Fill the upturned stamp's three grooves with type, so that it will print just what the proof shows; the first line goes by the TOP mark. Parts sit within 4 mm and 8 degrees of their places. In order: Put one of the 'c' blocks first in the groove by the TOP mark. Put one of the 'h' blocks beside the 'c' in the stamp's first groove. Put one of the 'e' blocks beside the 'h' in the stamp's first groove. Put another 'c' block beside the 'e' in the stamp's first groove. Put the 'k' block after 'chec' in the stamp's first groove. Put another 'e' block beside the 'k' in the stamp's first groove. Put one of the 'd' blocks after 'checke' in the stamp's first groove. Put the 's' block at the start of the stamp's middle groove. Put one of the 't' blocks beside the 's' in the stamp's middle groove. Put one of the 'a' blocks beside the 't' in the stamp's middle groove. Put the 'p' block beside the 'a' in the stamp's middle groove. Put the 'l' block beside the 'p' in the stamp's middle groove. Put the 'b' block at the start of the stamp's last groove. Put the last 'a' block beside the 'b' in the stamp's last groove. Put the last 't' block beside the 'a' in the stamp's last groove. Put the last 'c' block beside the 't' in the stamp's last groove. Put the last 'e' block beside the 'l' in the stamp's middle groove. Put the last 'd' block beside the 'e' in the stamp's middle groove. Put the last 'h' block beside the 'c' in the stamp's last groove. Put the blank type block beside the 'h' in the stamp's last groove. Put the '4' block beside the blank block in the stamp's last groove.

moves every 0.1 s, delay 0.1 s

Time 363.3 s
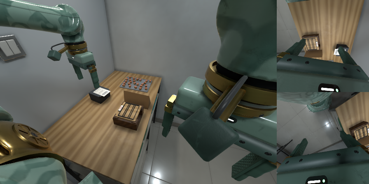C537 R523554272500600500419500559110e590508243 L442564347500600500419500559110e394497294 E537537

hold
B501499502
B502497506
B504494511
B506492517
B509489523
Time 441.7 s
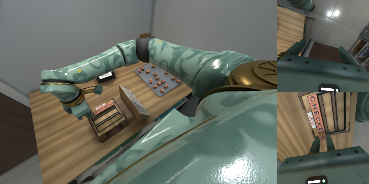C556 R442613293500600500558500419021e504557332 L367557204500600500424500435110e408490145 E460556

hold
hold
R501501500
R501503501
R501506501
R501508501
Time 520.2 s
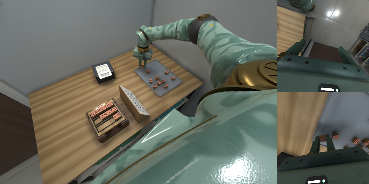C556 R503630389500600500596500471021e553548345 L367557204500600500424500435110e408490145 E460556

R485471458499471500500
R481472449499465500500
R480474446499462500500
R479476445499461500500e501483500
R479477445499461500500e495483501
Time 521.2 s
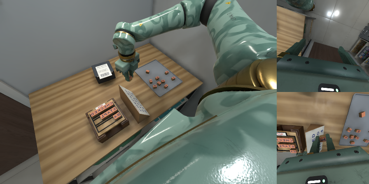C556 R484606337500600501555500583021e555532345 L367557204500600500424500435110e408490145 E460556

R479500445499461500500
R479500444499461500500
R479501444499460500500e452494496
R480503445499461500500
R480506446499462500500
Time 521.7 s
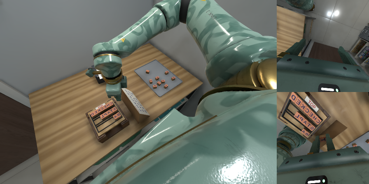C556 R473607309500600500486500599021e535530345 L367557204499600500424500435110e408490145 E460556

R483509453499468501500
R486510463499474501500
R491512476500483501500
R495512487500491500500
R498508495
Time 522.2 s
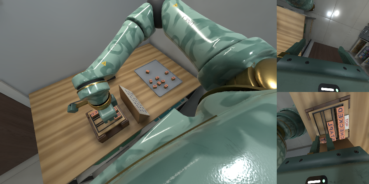C556 R466612289500600500443500582021e513531340 L367557204500600500424500435110e408490146 E460556

R500503499
hold
R500500500
hold
hold
R501502500500499500500
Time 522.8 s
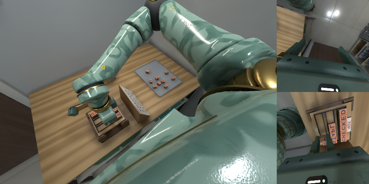C556 R466613289500600500442500581021e512533339 L366557204500600500424500435110e408490145 E460556

R501504501
R501507501
R501508501
R502509501
R502508501
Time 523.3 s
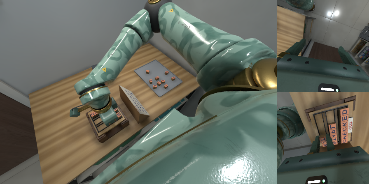C556 R466616289500600500441500581021e512535339 L367557204500600500424500435110e408490145 E460556

R502508501
R501509500
R501511500
R501512500
R501511500
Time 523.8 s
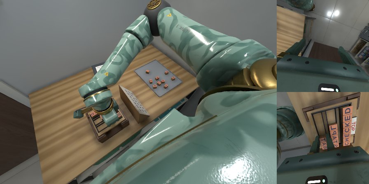C556 R466620289500600500441500581021e511537339 L366557204500600500424500435110e407490146 E460556

hold
hold
hold
R501505500
R501501500500500500510
R501500500500500500505
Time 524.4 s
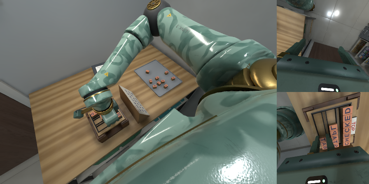C556 R466620289500600500441500581021e511537340 L366557204500600500424500435110e407490146 E460556

hold
hold
hold
hold
R500493500
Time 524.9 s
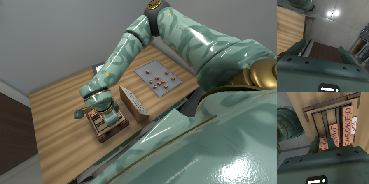C556 R467620289500600500441500581026e512537339 L367557204500600500424500435110e408490145 E460556

R501486500
R504481504
R510481510499499500505
R522481523
R534484534500499500500
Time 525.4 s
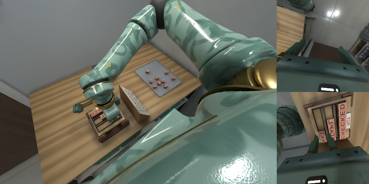C556 R470613292500600500440500580031e516532341 L367557204500600500424500435110e408490146 E460556

R542490542500498500500
R545496545
R545500545500498499500
R544502545501498499500
R545507546501497499500
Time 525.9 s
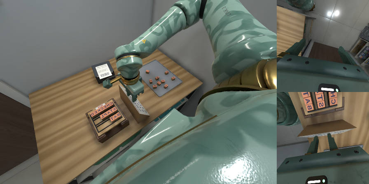C556 R491609315500600499438500578031e548527346 L366557204500600500424500435110e407490145 E460556

R545514546e564517486
R546518547500498500500e558523481
R546520547500498499500e552524478
R545521547501498499500
R545523545501498499500
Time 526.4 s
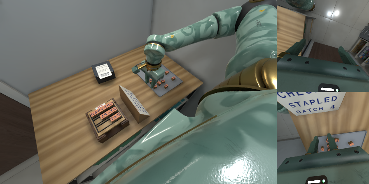C556 R514617339499600499435501576031e580535337 L366557204500600500424500435110e408490145 E460556

R538523539
R532524533501499499500
R522525522
R512524511
R504516504
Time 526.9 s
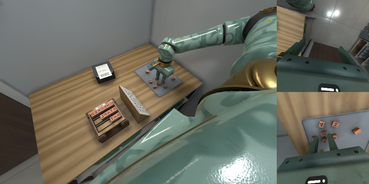C556 R530629356500600499433501575031e590540332 L366557204500600500424500435110e407490145 E460556

hold
R500501500
hold
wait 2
R500501502500499500500
R500503503
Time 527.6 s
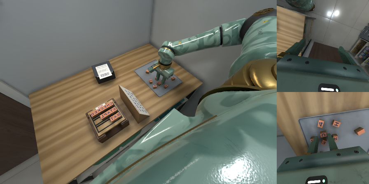C556 R530632357500600500433500575031e588540332 L366557204500600500424500435110e407490145 E460556

R500505502
R500507500
R500508500
R500508500
R501506500
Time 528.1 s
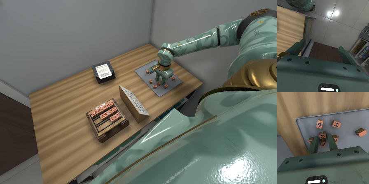C556 R530636358500600500433500574031e587541334 L366557204500600500424500435110e407490145 E460556

R501504500
R500502500
hold
hold
R500500500500500500469
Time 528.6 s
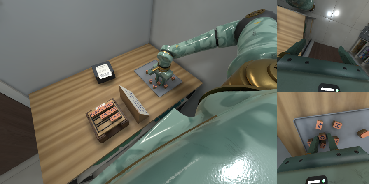C556 R530638358500600500433500574031e586542334 L366557204500600500424500435110e407490145 E460556

hold
hold
hold
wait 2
R501492499
R500483499
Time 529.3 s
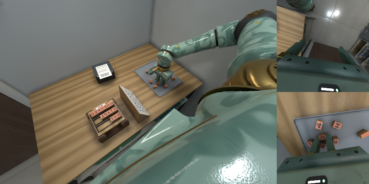C556 R530638358500600500433501574021e586542334 L366557204500600500424500435110e407490145 E460556

R497475497500504500500
R492471492500510500500
R483471483500522500500
R475472475500534500500
R470473468500541500500
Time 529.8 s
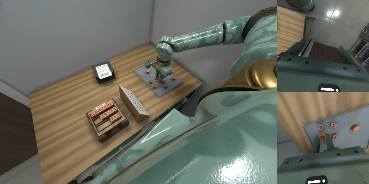C556 R525624352500600500452500588021e589540332 L366557204500600500424500435110e407490145 E460556

R468474466499543500500
R468475466499544500500
R468476467499545500500
R468478467500545500500
R467481466500546500500e465496516
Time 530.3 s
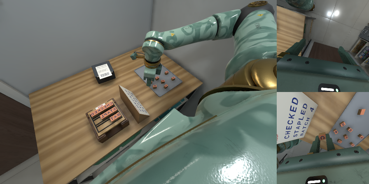C556 R509610335500600500529500596021e581538337 L366557204500600500424500435110e407490145 E460556

R467488466499546500500e461498516
R467495466499546500500
R467500466500546500500
R468500467500545500500
R468500466500546500500
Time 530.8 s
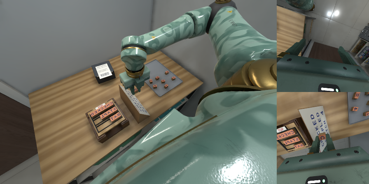C556 R492606317501600501590499544021e560538345 L367557204499600500424500435110e408490145 E460556

R468500466500545501500
R467500466500546501500
R468501467500545500500
R468503467500545500500
R469506468500544501500
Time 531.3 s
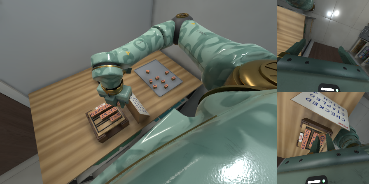C556 R474606299501600501593499464021e533548345 L367557204499600500424500435110e408490145 E460556

R473509472500538501500
R478511477500531501500
R486512485500520501500
R493512492500511500500
R498508497
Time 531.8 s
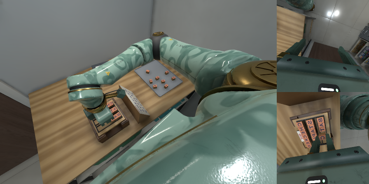C556 R463612287500600500560500420021e516559338 L367557204500600500424500435110e408490145 E460556

R500503500
R500501500
hold
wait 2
R501501499
R500504499500501500500
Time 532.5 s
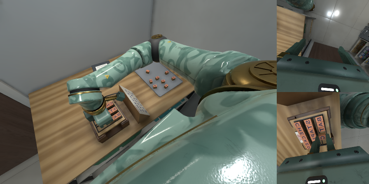C556 R462613286500600500559500419021e515561337 L367557204500600500424500435110e408490145 E460556

R501507499
R501508500
R502508501e504501501
R502508502
R502509501
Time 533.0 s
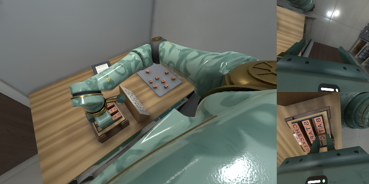C556 R463617286501600500558500419021e516563336 L367557204500600500424500435110e408490145 E460556

R502510500
R501511500500500500500
R501513501
R501512501
hold
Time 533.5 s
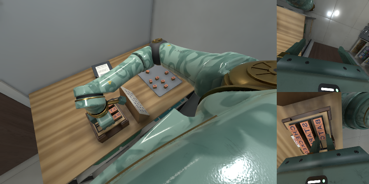C556 R462620287500600500558500419021e516564336 L366557204499600500424500435110e407490146 E460556

hold
hold
R501506500
R501501500500500500510
R501499500500500500505
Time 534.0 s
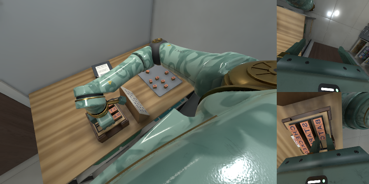C556 R463620287500600500558500419021e516564336 L367557204500600500424500435110e408490146 E460556

hold
hold
hold
hold
R500493500
R501487500
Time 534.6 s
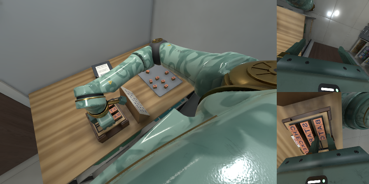C556 R463620286500600500558500419026e517564336 L367557204500600500424500435110e408490145 E460556

R505482504500498500500
R510481510500496500505
R522482522500491500500
R534484533500485500500
R542490540499482499500
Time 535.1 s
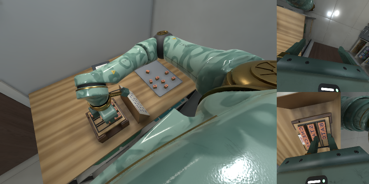C556 R468611291500600500564501423031e522558340 L367557204500600500424500435110e408490146 E460556

R545496542500482499500
R546500543500481500500
R546500543500481500500
R545500543500481499500
R545501543500481499500
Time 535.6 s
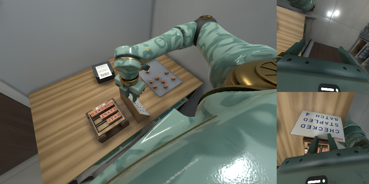C556 R490609314499600500586500448031e557548344 L367557204500600500424500435110e408490145 E460556

R544507543501481500500
R545513543501481500500
R546517544501481500500
R546519544500481500500
R545520544501481500500
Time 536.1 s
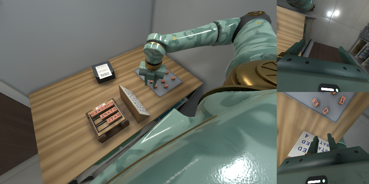C556 R514614337500600500598500480031e585543334 L367557204500600500424500435110e408490145 E460556

R543521542501481499500
R538522537501483499500
R530522529501487500500
R519523519501492500500
R510523510500495500500
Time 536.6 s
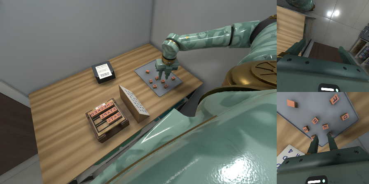C556 R535625357500600500599500511031e595542327 L367557204500600500424500435110e408490145 E460556

R504516504
R501507500
R499501499
hold
hold
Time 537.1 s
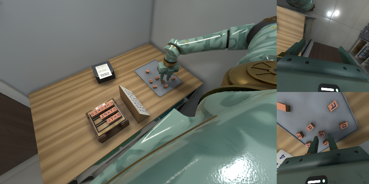C556 R537632360500600499599500516031e594543328 L367557204500600500424500435110e408490145 E460556

hold
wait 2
R499502499
R498504499
R499506499
R500507500
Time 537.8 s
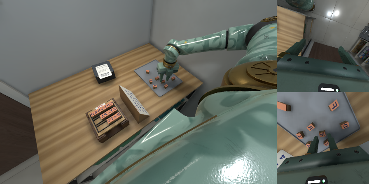C556 R537633360500600500599500516031e593544329 L367557204500600500424500435110e408490145 E460556

R500508500
R500508499
R500506499
R500504500
R500502500
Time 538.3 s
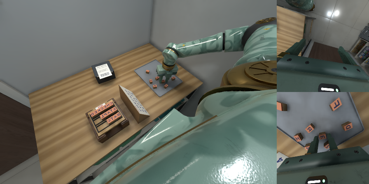C556 R536637359500600499599500516031e592545329 L367557204500600500424500435110e408490145 E460556

hold
hold
R501500500501500500469
hold
hold
